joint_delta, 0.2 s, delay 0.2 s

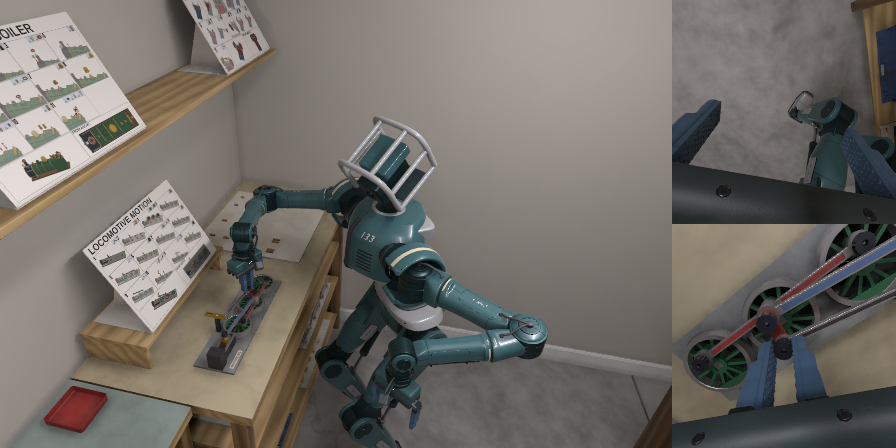R joints 83 33 -77 101 -95 100 124, 455 -120 98, 1 0 -100, 84 53 0, 16. L joints 90 122 -101 141 -99 83 -135, 189 420 33, 0 0 -100, 42 -91 0, 110. Torso joints 359. Base. Camera 638 1092 1107, -32 -78 -54, -93 36 2

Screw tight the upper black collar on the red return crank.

R499498503498499504820515 L500500499500499499500500 B500500500
